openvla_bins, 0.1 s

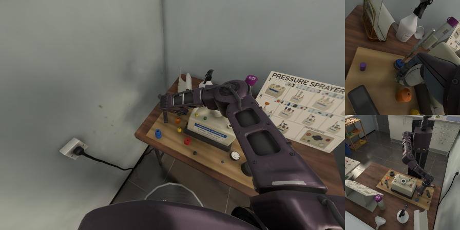R 42 -13 698, -7 49 87, 86 -41 30, 5, tips 12 29 105, 20 44 106, 5 48 105, -8 34 52, -17 33 47. Base. Camera 606, 0 -59 -80

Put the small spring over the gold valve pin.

128 118 114 128 128 128 0 128 128 128 128 128 128 128 128 128 128 128 127 128 128 127 128 128 128
